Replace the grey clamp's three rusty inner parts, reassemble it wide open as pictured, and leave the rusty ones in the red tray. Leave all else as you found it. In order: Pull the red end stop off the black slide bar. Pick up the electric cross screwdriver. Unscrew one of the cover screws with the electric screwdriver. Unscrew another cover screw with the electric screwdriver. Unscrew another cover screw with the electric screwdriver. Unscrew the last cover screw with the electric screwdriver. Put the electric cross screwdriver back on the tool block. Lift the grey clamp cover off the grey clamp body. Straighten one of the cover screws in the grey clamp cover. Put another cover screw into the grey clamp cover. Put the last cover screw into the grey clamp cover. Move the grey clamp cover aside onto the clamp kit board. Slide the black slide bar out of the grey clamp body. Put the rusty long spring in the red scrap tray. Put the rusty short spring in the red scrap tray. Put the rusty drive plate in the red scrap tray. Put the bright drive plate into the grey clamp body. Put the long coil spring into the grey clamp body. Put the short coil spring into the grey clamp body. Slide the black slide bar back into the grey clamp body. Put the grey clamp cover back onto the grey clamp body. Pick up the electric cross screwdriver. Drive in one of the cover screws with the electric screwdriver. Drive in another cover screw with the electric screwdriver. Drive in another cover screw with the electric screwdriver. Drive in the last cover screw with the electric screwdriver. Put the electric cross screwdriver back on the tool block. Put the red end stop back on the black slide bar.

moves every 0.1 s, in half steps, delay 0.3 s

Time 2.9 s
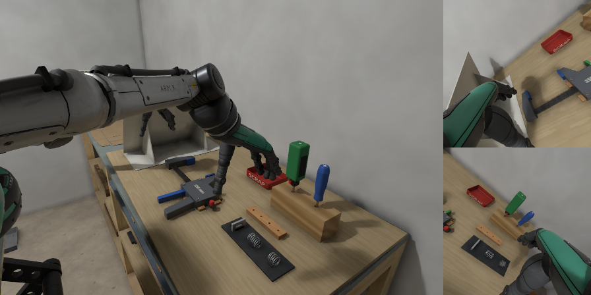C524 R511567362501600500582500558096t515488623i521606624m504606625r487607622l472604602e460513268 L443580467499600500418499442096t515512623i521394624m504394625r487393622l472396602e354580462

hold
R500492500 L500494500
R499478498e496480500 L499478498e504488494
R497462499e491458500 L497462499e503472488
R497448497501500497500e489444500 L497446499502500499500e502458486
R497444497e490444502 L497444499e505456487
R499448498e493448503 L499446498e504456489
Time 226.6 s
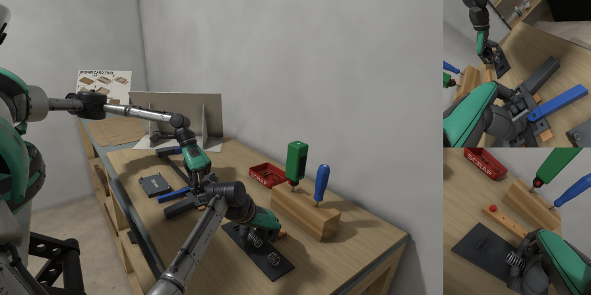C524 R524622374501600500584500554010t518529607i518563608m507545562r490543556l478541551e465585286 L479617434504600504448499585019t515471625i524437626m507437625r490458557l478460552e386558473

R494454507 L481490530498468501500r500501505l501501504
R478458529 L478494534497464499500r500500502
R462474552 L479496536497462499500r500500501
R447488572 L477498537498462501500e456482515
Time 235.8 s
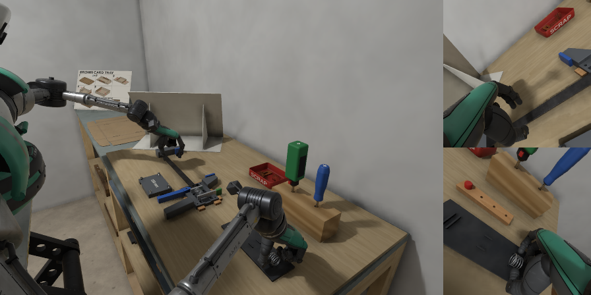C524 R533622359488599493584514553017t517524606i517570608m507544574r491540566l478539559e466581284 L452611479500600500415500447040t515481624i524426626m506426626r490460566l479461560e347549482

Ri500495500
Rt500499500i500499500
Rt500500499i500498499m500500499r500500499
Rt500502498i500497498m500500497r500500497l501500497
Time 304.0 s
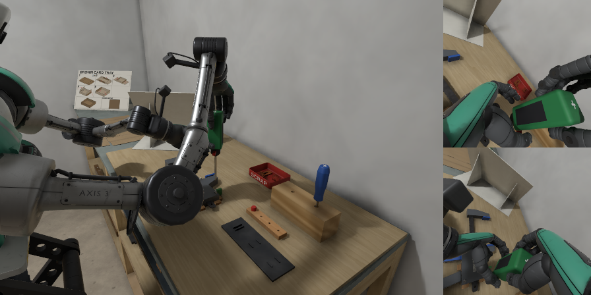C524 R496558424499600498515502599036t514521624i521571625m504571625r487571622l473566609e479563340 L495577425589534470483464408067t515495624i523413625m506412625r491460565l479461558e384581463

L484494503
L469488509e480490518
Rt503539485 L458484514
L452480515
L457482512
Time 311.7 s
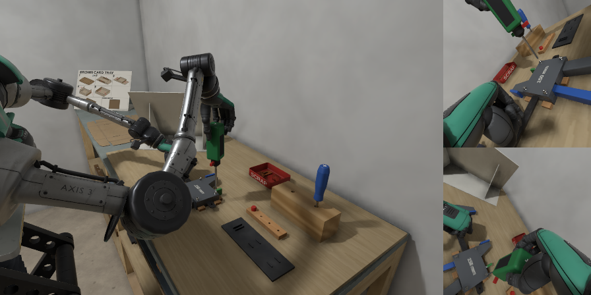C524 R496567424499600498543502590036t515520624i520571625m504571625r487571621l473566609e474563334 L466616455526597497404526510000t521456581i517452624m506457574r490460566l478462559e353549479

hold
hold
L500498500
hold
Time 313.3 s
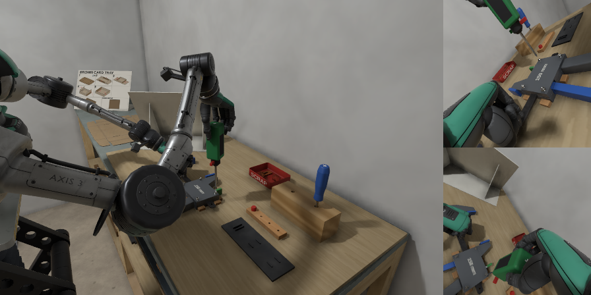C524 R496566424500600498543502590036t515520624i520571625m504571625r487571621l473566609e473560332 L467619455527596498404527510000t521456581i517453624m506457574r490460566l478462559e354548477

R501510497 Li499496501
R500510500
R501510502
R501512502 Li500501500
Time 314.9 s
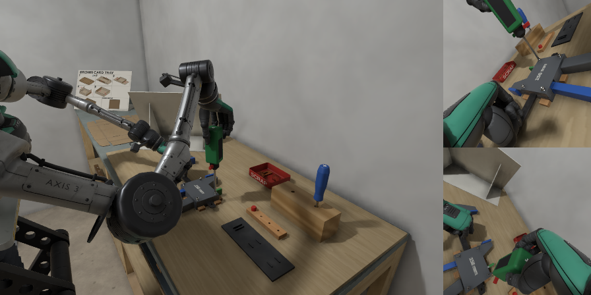C524 R495570424500600499542501591035t515520624i521571625m504571625r488570621l473566609e472562330 L466619455527596498404527510000t521456581i517450624m506457574r490460566l478462559e354548477

R500520504 Li501505498
R496520502 Li501507497
Li502509496
R501520497
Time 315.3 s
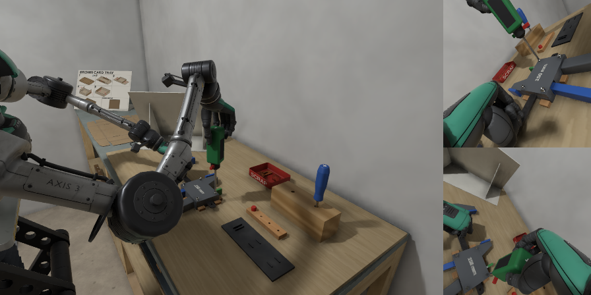C524 R496570424499600499542501591035t515520624i521571625m504571625r488570621l473566609e472562331 L467619454527596498404527510000t521456581i518453624m506457574r490460566l478462559e354548477

R505518496 Li501508496
Li501508496
Li501505498
R502518499
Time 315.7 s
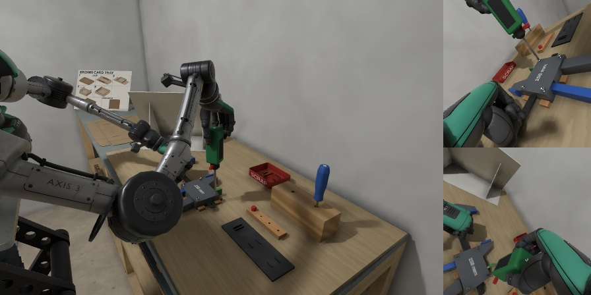C524 R496570424499600499542501591035t515520624i521571625m504571625r488570621l473566609e472562331 L467619454527596498404527510000t521456581i519458622m506457574r490460566l478462559e354548477

Li500503499
hold
Li500503498
Li499501499
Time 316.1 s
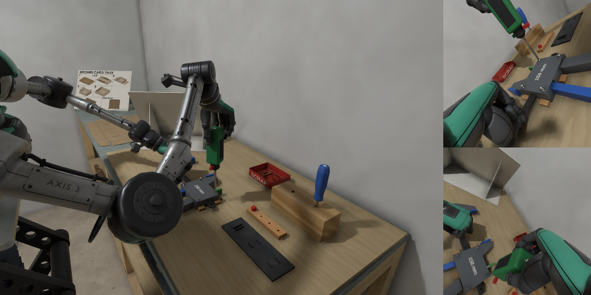C524 R496570424499600499542501591035t515520624i521571625m504571625r488570621l473566609e472562331 L466619455527596498404527510000t521457580i520463620m506457574r490460566l478462559e354548477

Li499500499
Li500501500
R502514499498500501500 Li499499501
hold
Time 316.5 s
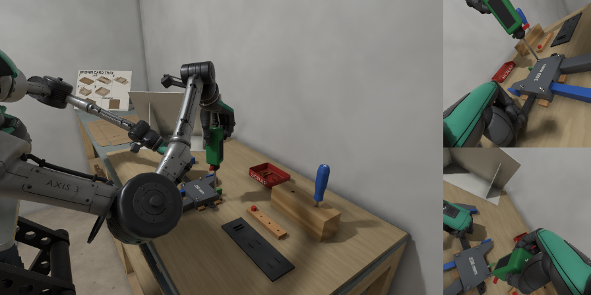C524 R496570424499600499542501591036t515520624i521571625m505571625r488570621l473566609e472563331 L466619454527596498404527510000t521457581i519464620m506457574r490460566l478462559e354548477

R504514500t509540485i498479493 Li499499500
Li499498500
Rt512540485 Li498497501
Li497495502
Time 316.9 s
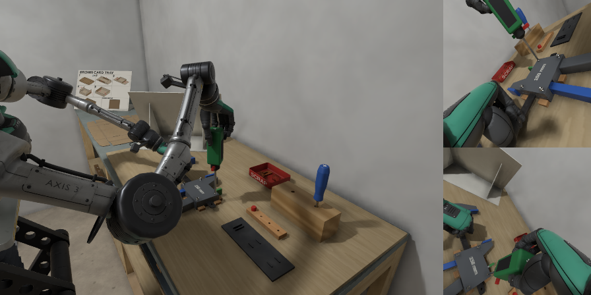C524 R496571424499600499541501591035t509520624i522569625m505572625r488573622l473566609e472563330 L466619454527596498404527510000t521458581i519462621m506457574r490460566l478462559e354548477

Rt514541485i499481494 Li497493503
hold
Li497493503
hold
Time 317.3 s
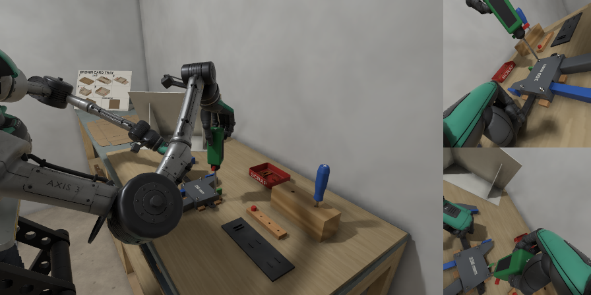C524 R496571424499600499541501591036t510520624i521569625m505572625r487573622l473566609e472563331 L466619454527596498404527510000t521456581i519462620m506457574r490460566l478462559e354548477

Li496493503
Rt512541484m499487496
Li496492503
hold
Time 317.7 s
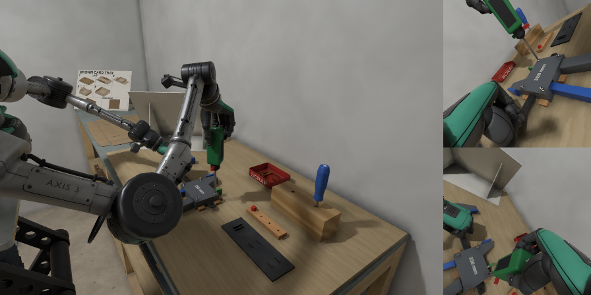C524 R496571424499600499541501591036t512520624i521570625m505572625r487572622l473566609e472563331 L466619454527596498404527510000t521456581i519461620m506457574r490460566l478462559e354548477

Rt514541484
hold
hold
hold
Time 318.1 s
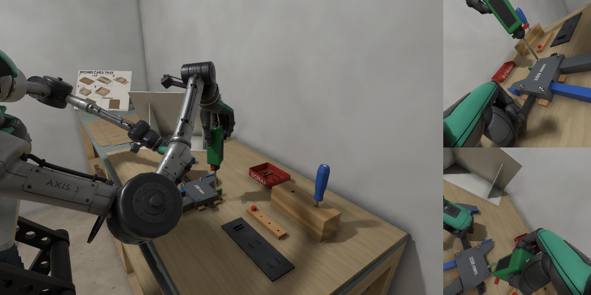C524 R496571424499600499540501592036t512520624i521570625m504572625r487572622l473566609e472563331 L466619454526596498404527510000t521456581i519461620m506457574r490460566l478462559e354548477

hold
hold
hold
hold
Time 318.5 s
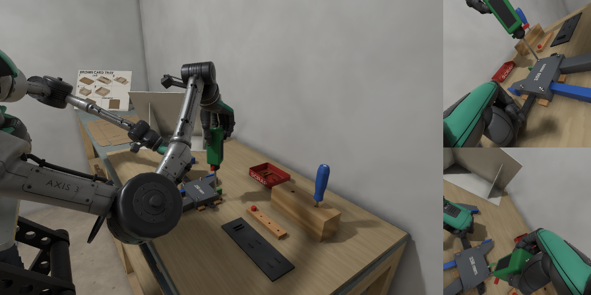C524 R496571424499600499540501592036t513520624i521570625m504572625r487572622l473566609e472563331 L466619454526596498404527510000t521456581i519461620m506457574r490460566l478462559e354548477

Rt514541484i499479494
Li497493503
hold
hold
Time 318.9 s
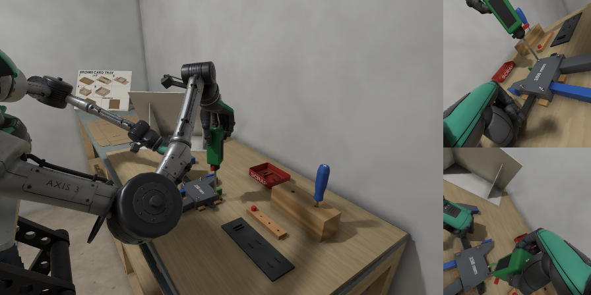C524 R496571424499600499540501592036t513520624i521570625m504572625r487572622l473566609e472563331 L466619454526596498404527510000t521456581i519461620m506457574r490460566l478462559e354548477

hold
hold
R504506498498496501500t515541483 Li497494503
R504498498498488501500
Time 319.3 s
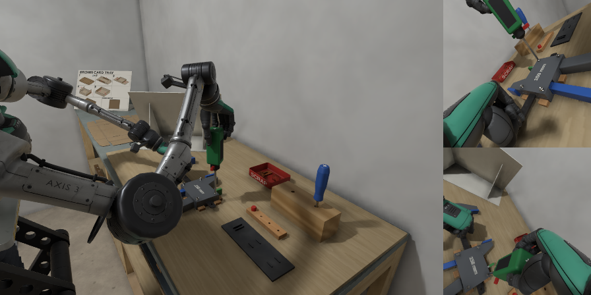C524 R496571424499600499540501592036t513520624i521570625m504572625r487572622l473566609e472563330 L466619454526596498404527510000t521456581i519461620m506457574r490460566l478462559e354548477

R504498500498484501500
R502498499500484500500t507540484i500476492r500496499
R499496498500484500500t503538486m500489497
R497496499500484500500t500538486 Li497492503
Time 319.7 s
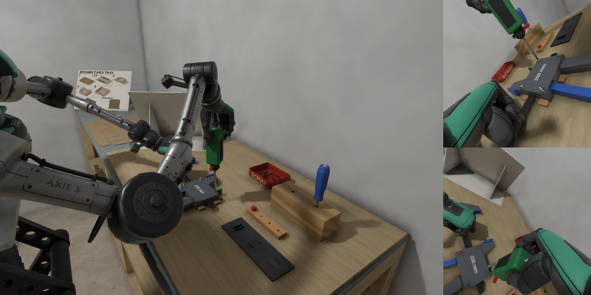C524 R496570424499600498535502594035t520521624i520571626m504571625r488569621l473566609e472562330 L466619454526596497404527510000t521456581i519462620m506457574r490460566l478462559e354548477

R501494502498486501500 Li496491504
R503490501498488501500t498537486m501490497 Li496490504
R500490500499488503500t497536487m501491497
R500494500499488503500t496535488i500476493 Li496489504
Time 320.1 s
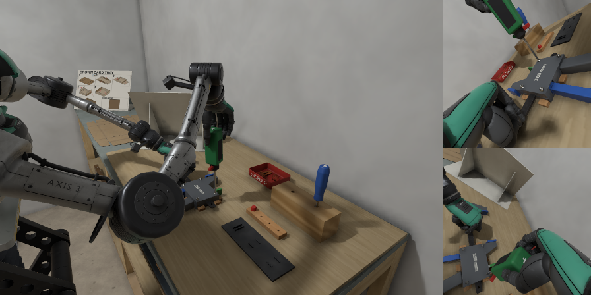C524 R496570424500600499523501597034t525522624i520573626m503569625r487567621l473566609e473562330 L466619454526596497404526510000t521456581i519462620m506457574r490460566l478462559e354548477

R502496499500488500500t495534488 Li496491502
R502496499500488500500
R502498499500488500500t496534488i500478493r501498500 Li496493501
R501498502500490500500 Li496493501
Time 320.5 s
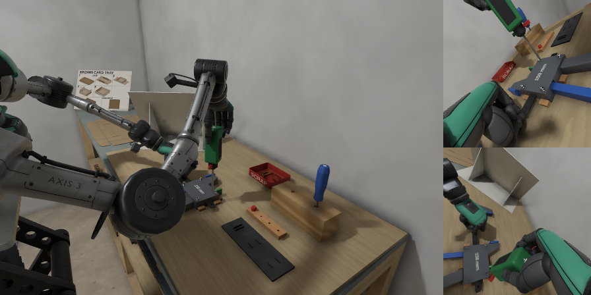C524 R496569423499600498514502599035t523521624i520572626m504570625r487567621l473566609e473560331 L466619454527596497404527510000t521457580i518456623m506457574r490460566l478462559e354548477

R501498502500494500500t497533489 Li496492501
hold
Rt498535488
Li496492502
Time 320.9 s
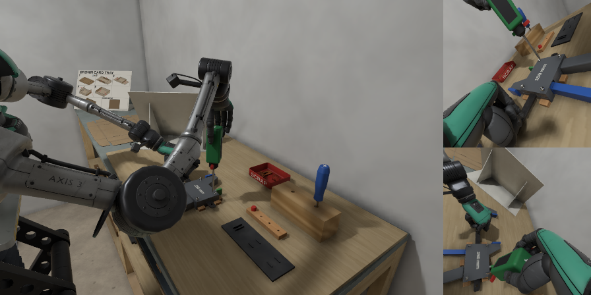C524 R496569423499600498505502600035t519521624i521572626m504571626r488569621l473566609e473560331 L466619454527596497404527510000t521456581i517454624m506457574r490460566l478462559e354548477

Li495491502
hold
R503500501t499536487m501489496r501495499
hold
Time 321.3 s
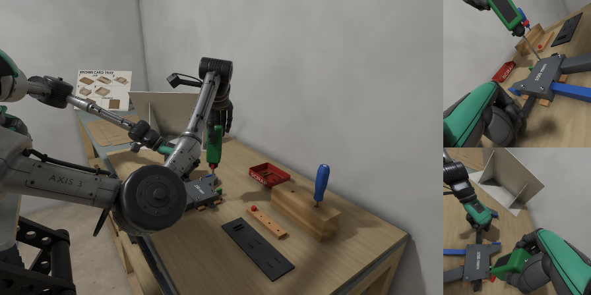C524 R496569423499600498504502600036t517520624i521571625m504571626r488569622l473566609e473560331 L466619454527596497404527510000t521456581i517453624m506457574r490460566l478462559e354548477

R503500501
hold
Rt499537487
hold
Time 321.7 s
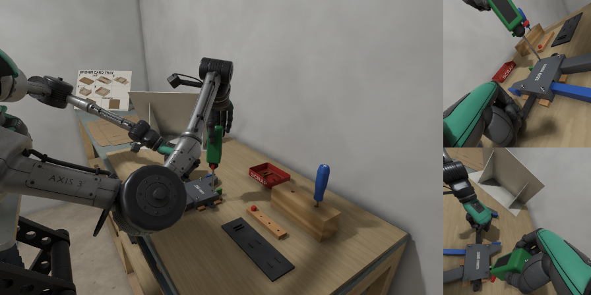C524 R496569423499600498504502600036t517520624i521571625m504571626r488570622l473566609e473560331 L466619454527596497404527510000t521456581i517452625m506457574r490460566l478462559e354548477

R500500500500498500500
R502500499500494500500
R502500499500490500500
R503498501500488500500
R501498502500486500500
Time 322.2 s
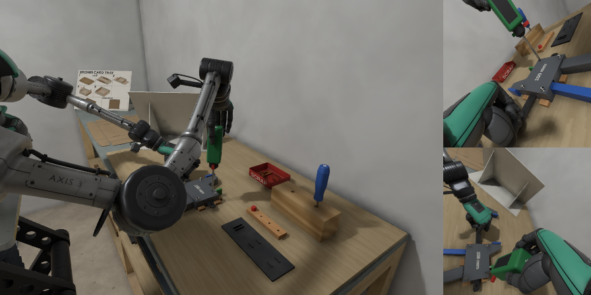C524 R496569423499600498504502600036t516520624i521571625m505571626r488570622l473566609e473560331 L466619454527596497404527510000t521456581i517452625m506457574r490460566l478462559e354548477

R500498500500486500500
R500500500500488500500
Li496493501
hold
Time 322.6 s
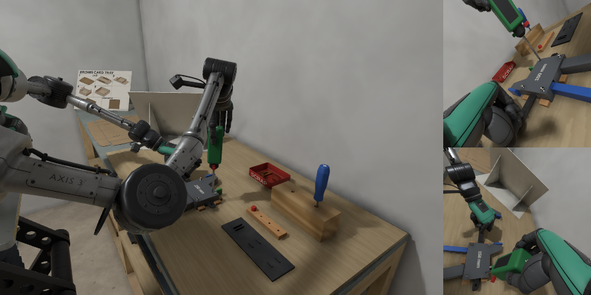C524 R496569423500600498495502600036t516520624i521571625m505571626r488570622l473566609e474559332 L466619454527596497404527510000t521456581i517452625m506457574r490460566l478462559e354548477

hold
R501502502500514500500
R501504502500528500500
R501504502500534500500
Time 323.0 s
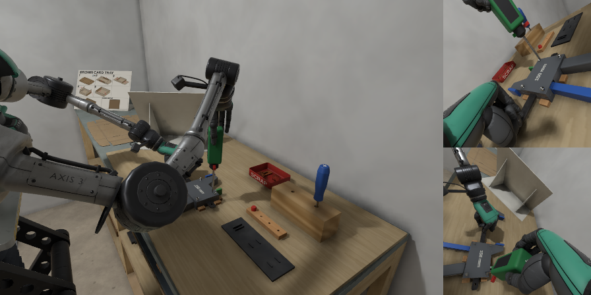C524 R496569423500600498490502599036t516520624i521571625m505571626r488570622l473566609e474559332 L466619454527596497404527510000t521456581i517451625m506457574r490460566l478462559e354548477

R501500502500532500500
R503494501500526500500
R503490501500522500500
R501492502500518500500t499537487i499479494m500488496
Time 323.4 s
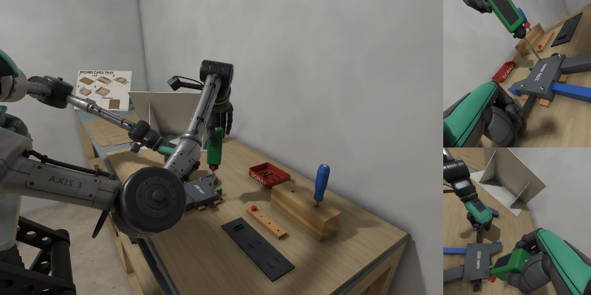C524 R496570423499600498506502600036t516520624i521571625m505571626r488570622l473566609e473560331 L466619454527596497404527510000t521456581i517452625m506457574r490460566l478462559e354548477

R501496502500514500500
R501498502500514500500
R501498502500514500500
R501498502500514500500 Li496492502
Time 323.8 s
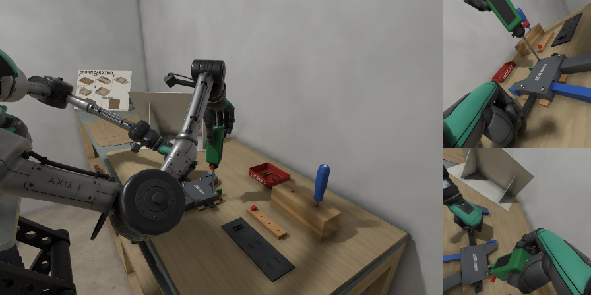C524 R496569424499600499523502597036t516520624i521571625m504571626r488570622l473566609e473561330 L466619454527596497404527510000t521456581i517452625m506457574r490460566l478462559e354548477

R501498502498514501500
R503498501498514501500t500536487i499480494 Li496493501
R503498501500514500500
R501498502500514500500 Li498499500
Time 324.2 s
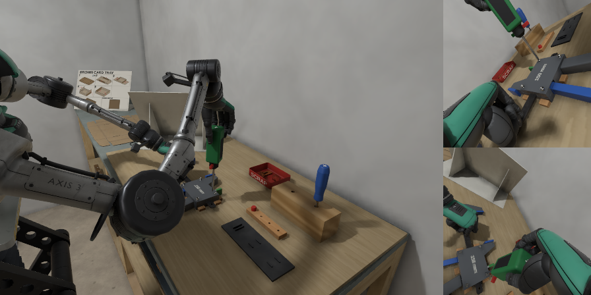C524 R496569424499600499533502594036t515520624i521571625m504571626r488571622l473566609e473561331 L466619454527596497404527510000t521456581i517451625m506457574r490460566l478462559e354548477

R501498502500512500500
R501498502500508500500
hold
Li498500500
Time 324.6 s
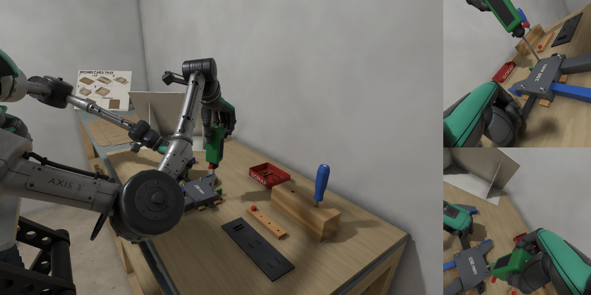C524 R496569424498600498543502590036t515520624i521571625m504571626r488571622l473566609e472562331 L466619454527596497404527510000t521456581i516448625m506457574r490460566l478462559e354548477

hold
Li498501500
R501498502500494500500 Li498500500
R501496502500488500500
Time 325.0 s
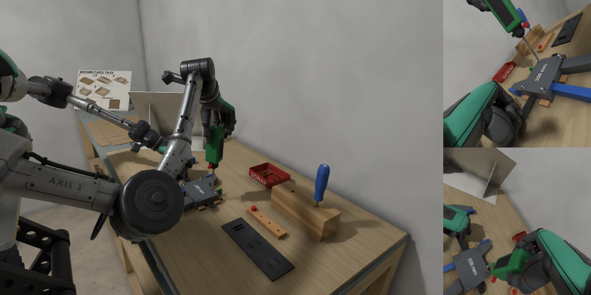C524 R496569424498600499546502589036t515520624i521571625m504571626r488571622l473566609e472562331 L466619454527596497404527510000t521456581i517448626m506457574r490460566l478462559e354548477

R502496499500486500500
R502498499500486500500 Li499501499
R500498500500486500500 Li499502499
R500498500500486500500 Li499503499
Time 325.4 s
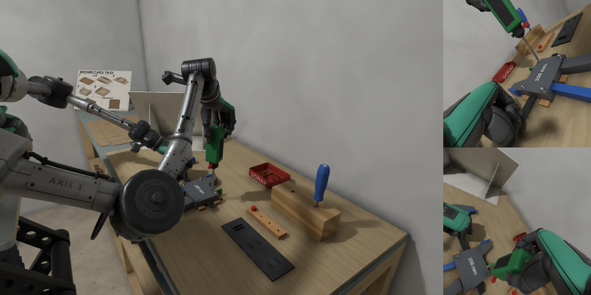C524 R496569424498600498542502591036t515520624i521571625m504571626r488571622l473566609e472562331 L467619454527596497404527510000t521456581i517449626m506457574r490460566l478462559e354548477

R499498498500486500500 Li499501500
R499498498500486500500
R500498500500486500500t501536487r501494498 Li499502499
R500498500500486500500 Li499503499
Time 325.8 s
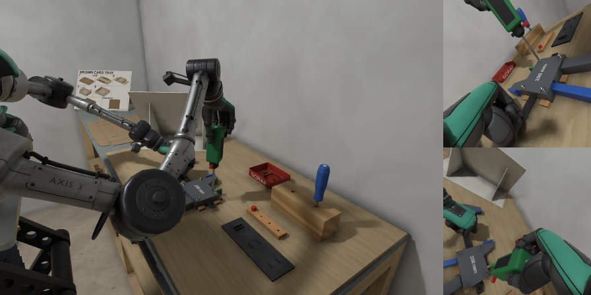C524 R496569424498600498532502595036t515520624i521571625m504571626r488571622l473566609e473561331 L467619454527596497404527510000t521456581i517451625m506457574r490460566l478462559e354548477

R500498500500486500500
R500496500500486500500
R500496500500486500500 Li499503499
R499498498500486500500
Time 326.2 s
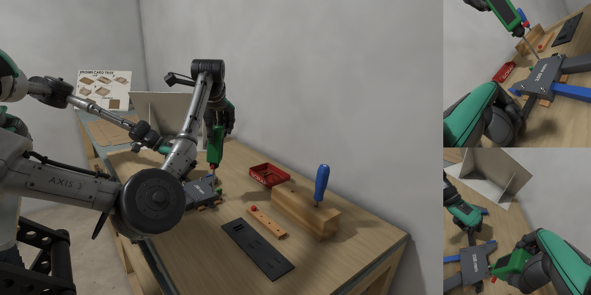C524 R496569424499600498522502597036t515520624i521571625m504571626r488571622l473566609e473561331 L467619454527596497404527510000t521456581i517451625m506457574r490460566l478462559e354548477

R499498498500486500500 Li500504498
R500498500500486500500 Li500505498
R500498500499486498500
R500498500500486500500 Li501508497
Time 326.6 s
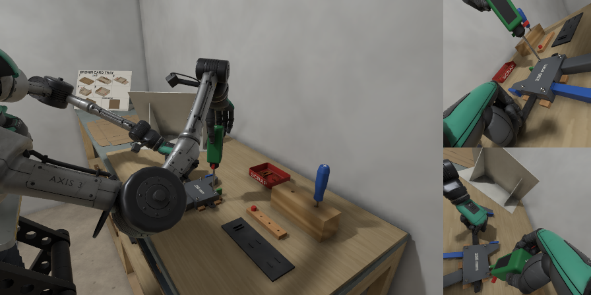C524 R496569424499600498512502599036t515520624i521571625m504571626r488571621l473566609e473560331 L467619454527596497404527510000t521456581i517450625m506457574r490460566l478462559e354548477

R500498500500486500500
R500496500500486500500t502536487m500488495r500495499 Li501508497
R500496500500486500500 Li500506498
R500498500500486500500
